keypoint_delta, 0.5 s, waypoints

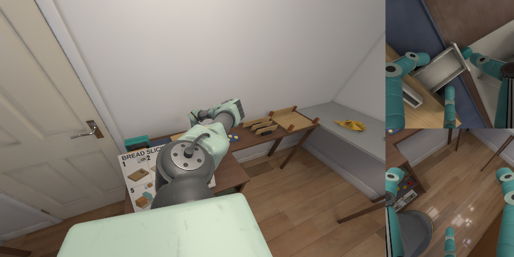R 413 297 -75, 38 67 64, 67 28 -69, 142, tips 0 -82 147, 71 41 147, -71 41 147. L 42 665 557, 13 94 -31, 39 -34 -86, 70, tips 0 43 146, 37 -22 147, -38 -22 146. Base. Head 80 40. Camera 707, 0 65 76, 100 0 0

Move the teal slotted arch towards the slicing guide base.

R500500499501500501501500501 L535468463431521529457488490t500485500i490506500m513508500 B500500500
